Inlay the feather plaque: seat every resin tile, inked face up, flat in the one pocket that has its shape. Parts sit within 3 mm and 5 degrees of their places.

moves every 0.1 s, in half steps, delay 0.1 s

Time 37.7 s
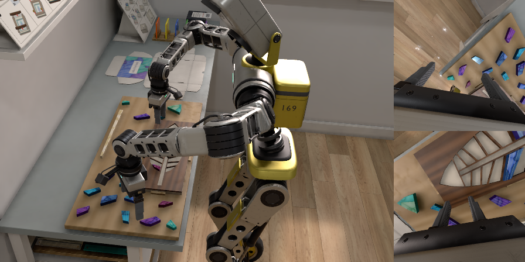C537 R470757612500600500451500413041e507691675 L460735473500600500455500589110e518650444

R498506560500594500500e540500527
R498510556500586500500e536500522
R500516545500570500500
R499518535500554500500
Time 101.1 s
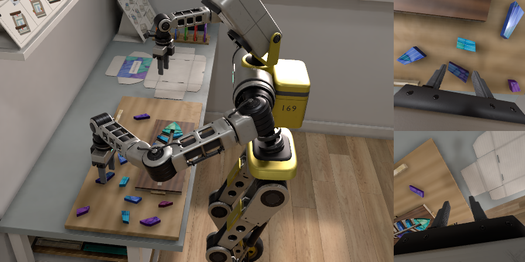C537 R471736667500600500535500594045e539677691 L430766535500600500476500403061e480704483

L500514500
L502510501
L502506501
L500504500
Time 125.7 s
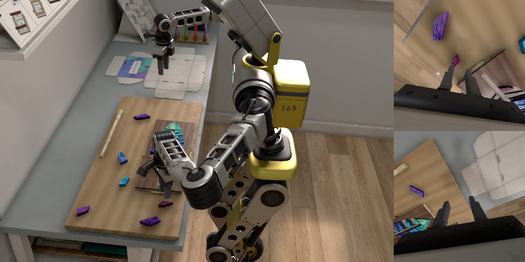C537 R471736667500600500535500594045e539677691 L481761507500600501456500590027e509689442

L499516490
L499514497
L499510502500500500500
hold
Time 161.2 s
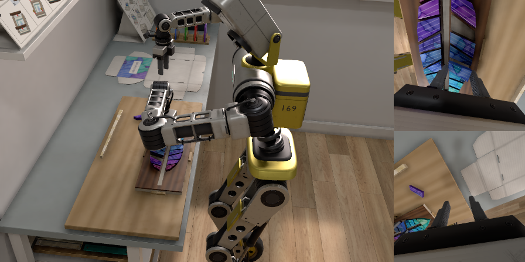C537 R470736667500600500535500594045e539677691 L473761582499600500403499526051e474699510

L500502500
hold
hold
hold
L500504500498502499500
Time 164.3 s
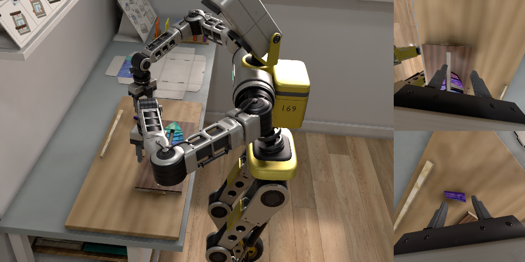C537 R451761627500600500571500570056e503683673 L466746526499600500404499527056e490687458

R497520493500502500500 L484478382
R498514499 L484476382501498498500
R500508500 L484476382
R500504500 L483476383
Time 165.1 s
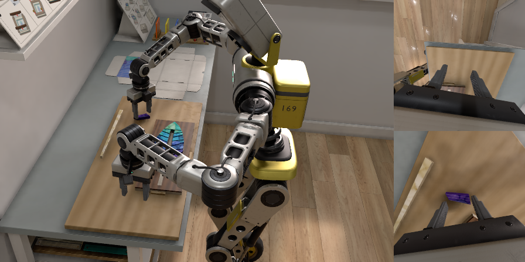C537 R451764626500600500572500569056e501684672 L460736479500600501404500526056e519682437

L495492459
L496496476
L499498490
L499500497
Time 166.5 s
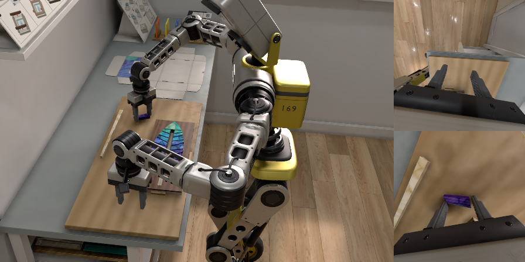C537 R451768627500600500573500569056e501685671 L459735473500600500404500526056e522681436

hold
R500502500500500500491
hold
hold
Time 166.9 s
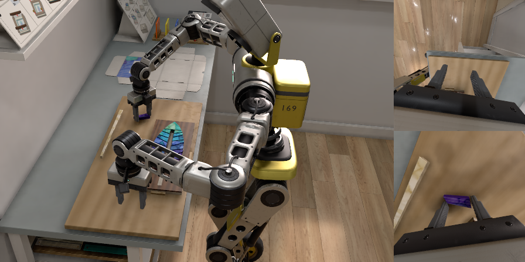C537 R451768627500600500573500569049e501685671 L459735473500600500404500526056e522680436

hold
R500484500
R501468498
R505460484500506500500
R510464466500512500500
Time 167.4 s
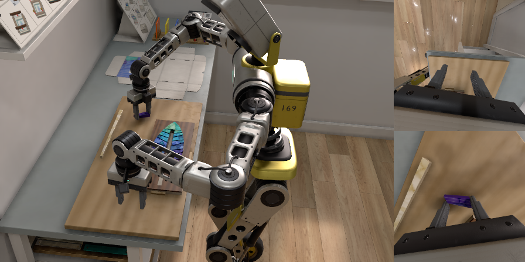C537 R451764626500600500573500568049e501683671 L459735473500600500404500526056e522680436

R515470439500522500500
R521478417500530500500
R526486401500538500500
R528490390500542500500e454496445
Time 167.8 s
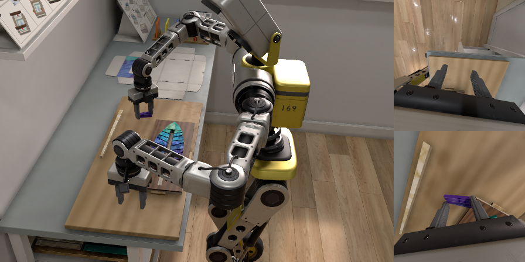C537 R455758612500600500584500554049e496682666 L459735473500600500404500526056e522680436

R530496387500542500500
R530500387500542500500
R530502387500544500500
R529502389500542500500
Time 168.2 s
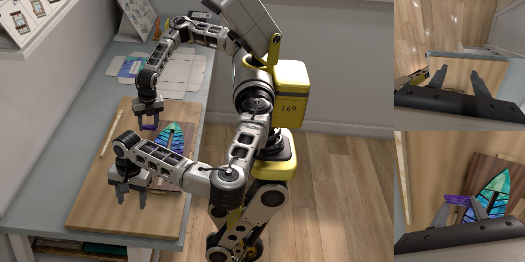C537 R462758588500600500597500526049e486683650 L459735473500600500404500526056e522681436

R528504395498540499500e466508415
R527506404498538499500e474512420
R521506421500530500500e483514433
R516508440500522500500e489512446
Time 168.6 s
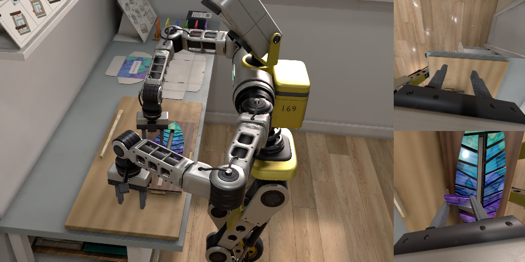C537 R468758566500600500600500497049e480686633 L459735473500600500404500526056e522680436

R510510461499514502500
R507512478500508500500
R504510490498504499500
R501508498
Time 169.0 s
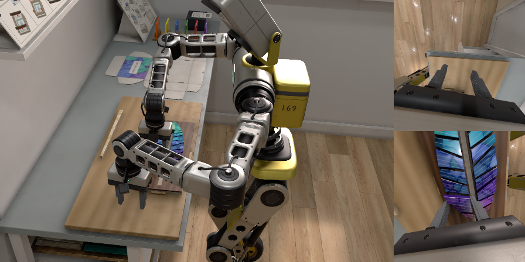C537 R470761559500600501599500488049e479688628 L459735473500600500404500526056e522680436

R499504502
hold
R500502500
hold
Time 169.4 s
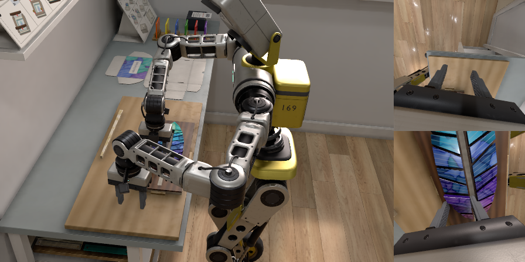C537 R470762559500600500599499488049e479688628 L459735473500600500404500526056e522680436

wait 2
R500502500
R500506500
R500510500
R500510500
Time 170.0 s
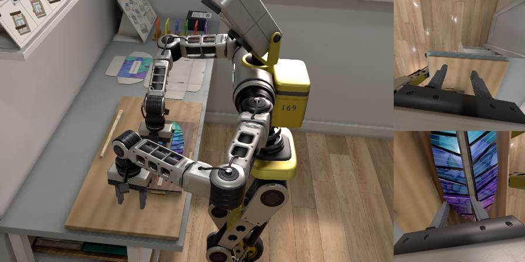C537 R470763559500600500599499487049e479689628 L459735473500600500404500526056e522680436

R500510500
R500510500
R500508500
R500506500
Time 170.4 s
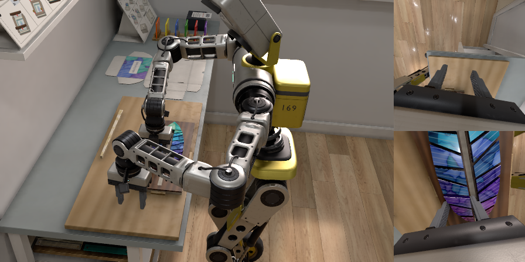C537 R470765559500600500599500488049e479690628 L459735473500600500404500526056e522680436

R500504500502500501504
hold
hold
hold
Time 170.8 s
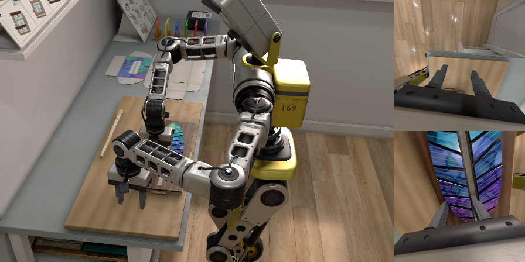C537 R470765559500600501599500488053e479690627 L459735473500600500404500526056e522680436

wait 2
R500488500
R499476502500502500500
R494470510500514500500
R486474522498530499500
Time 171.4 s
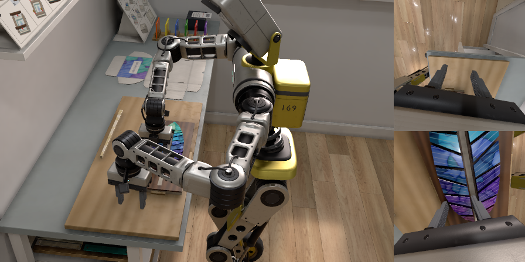C537 R470762559500600501599500486053e479688628 L459735473500600500404500526056e522680436

R474478538500552500500
R465484552500570500467e509488543
R459490562500584500500e511488550
R455494569500594500500e516494554
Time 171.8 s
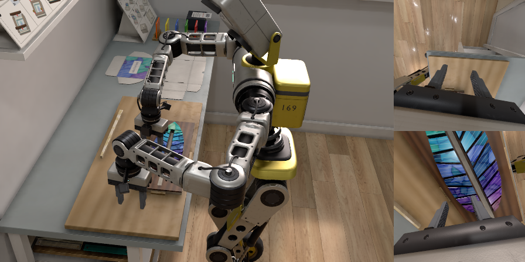C537 R464758568500600500584500447026e481686637 L459735473500600500404500526056e522680436

R453498572500598500500e515500547
R453498572500598500500e516498543
R453500572500596500500
R453500572500596500500
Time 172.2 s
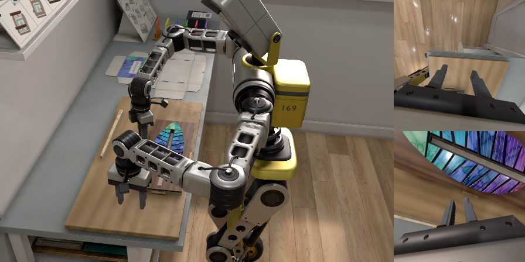C537 R454757583500600500528500404020e485686647 L459735473500600500404500526056e522680436

R453500572502598501500
R453500572502598501500
R453500572500598500500e513496525
R453502572500598500500
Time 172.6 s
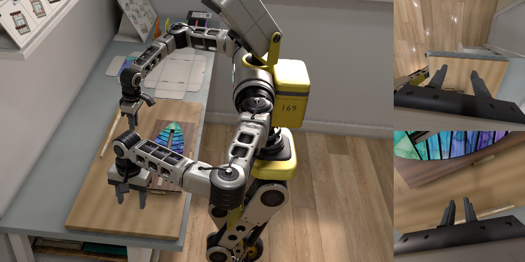C537 R443757598500600500457500409020e488686654 L459735473500600500404500526056e522680436

R454500570502596501500
R454502570502596501500
R456506567499592502500
R459510562499584502500e502502504
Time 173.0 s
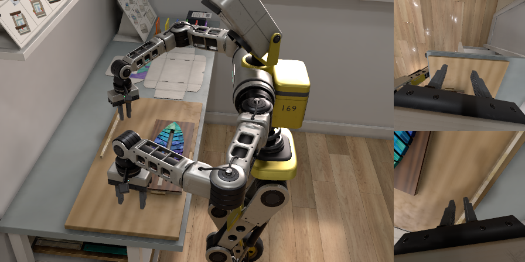C537 R433757614500600500408500460020e489688656 L459735473500600500404500526056e522681436

R468514551500568500500
R475516536502550501500
R485518524502532501500
R490518515500520500500
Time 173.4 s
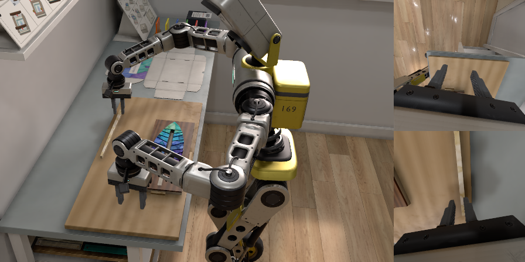C537 R427761623500600500400500505020e489689655 L459735473500600500404500526056e522681436

R494516506
R497512501
R499508497
R500506500
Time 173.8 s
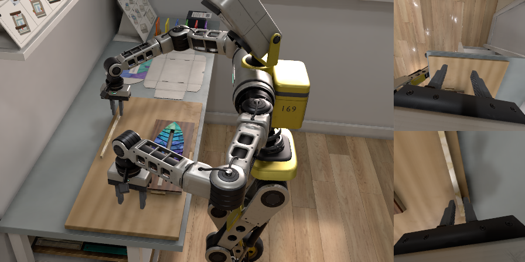C537 R426764625500600500401500511020e489691655 L459735473500600500404500526056e522681436

hold
hold
hold
R501508498
R501516498
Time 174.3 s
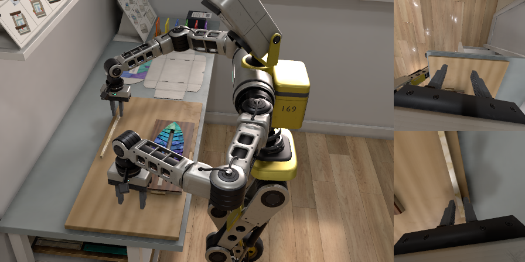C537 R426764625500600500401500511020e489691654 L459735473500600500404500526056e522681436

R501518498
R500514500
R500510500
R500506500
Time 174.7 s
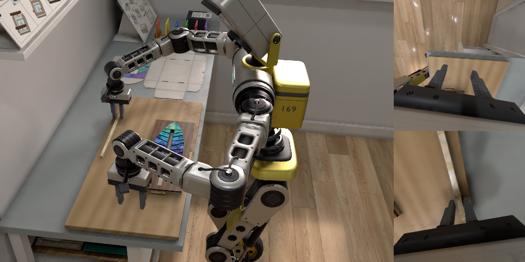C537 R426768624500600500401500511020e489693654 L459735473500600500404500526056e522681436

hold
hold
R500502500500500500490
hold
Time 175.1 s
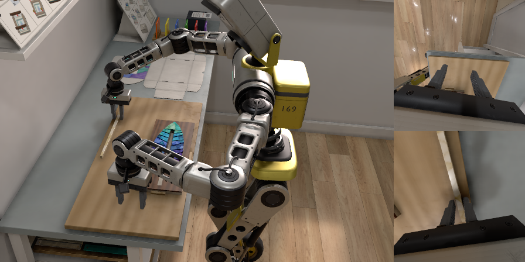C537 R426768624500600500401500511012e489693654 L459735473500600500404500526056e522681436

hold
R500500500500500500497
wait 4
R500480500
R500460500
R498448499
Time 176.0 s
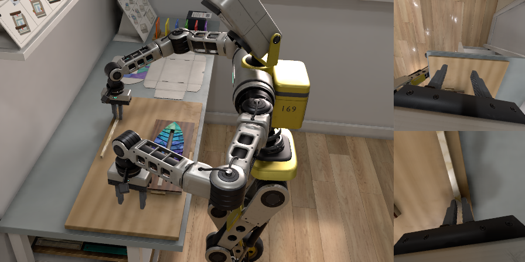C537 R426766624500600500401500511012e489691655 L459735473500600500404500526056e522681436

R501452498500498500500
R507462488500490500500e500476504
R512470477500478500500e503478507
R521480463500462500500e499486502
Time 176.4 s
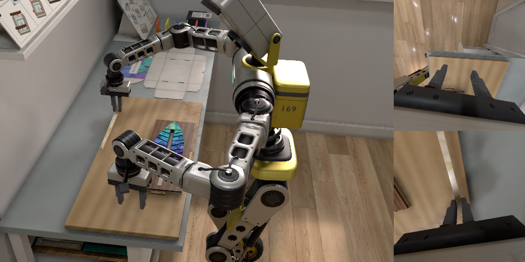C537 R427756623500600500400500506012e489686656 L459735473500600500404500526056e522680436

R529490450500448500500e498496499
R534494438498436499500e495494492
R540502433498430499500
R540502428498428499500
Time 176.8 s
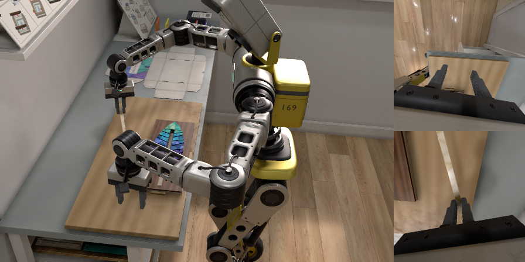C537 R433754612500600500406500465012e489685655 L459735473500600500404500526056e522680436

R540500428498428499500
R542498429498428499500
R541500431500428500500e485498474
R539500430501428498500e482492468
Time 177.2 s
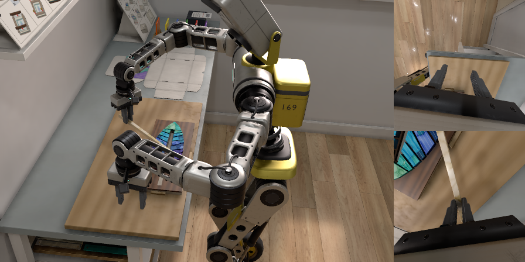C537 R442754596500600499437500422012e486686651 L459735473500600500404500526056e522680436

R539500430499430497500
R540498428499430497500
R541500431498428499500
R539500430498428499500
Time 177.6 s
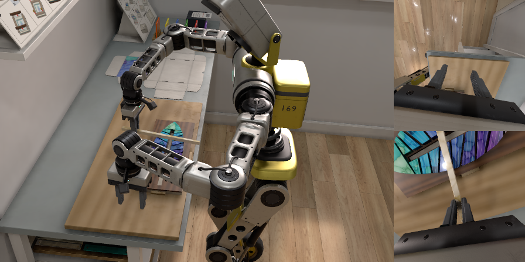C537 R451754581501600500486500401012e483686643 L459735473500600500404500526056e522681436

R539500430498428499500
R540500428501428498500e484498446
R541500431501428498500e486494444
R541500431500428500500e488496443
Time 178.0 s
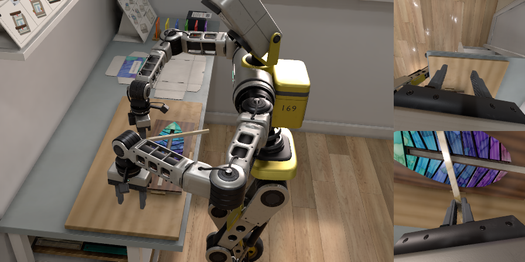C537 R459755566502600501539500408012e480686632 L459735473500600500404500526056e522680436

R541500431500428500500e491500443
R541500431501428498500e493500439
R538502432501428498500
R536506435500432500500
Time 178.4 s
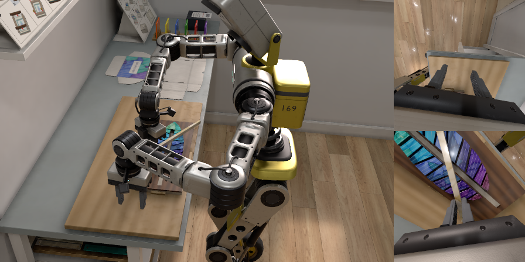C537 R468755552501600502581500441012e478686619 L459735473500600500404500526056e522681436

R535510440500438500500
R528512451500450500500
R521514463500462500500
R512518477500476500500
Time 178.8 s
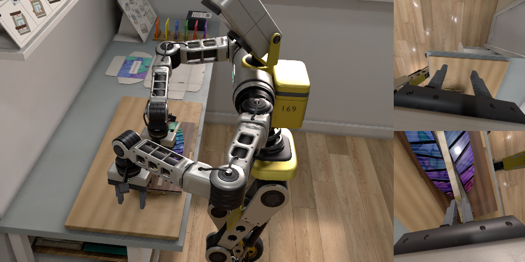C537 R475757540500600503598501480012e479688608 L459735473500600500404500526056e522681436

R508518486500486500500
R504514493
R501510498
R500508500
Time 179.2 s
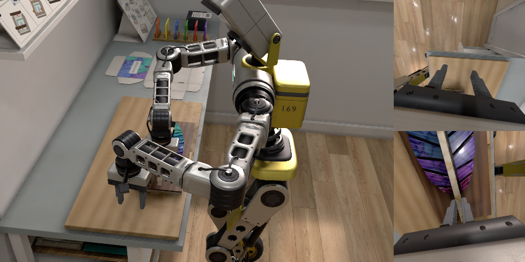C537 R477760537500600503599501489012e480690606 L459735473500600500404500526056e522681436

hold
R500502500
hold
hold
hold
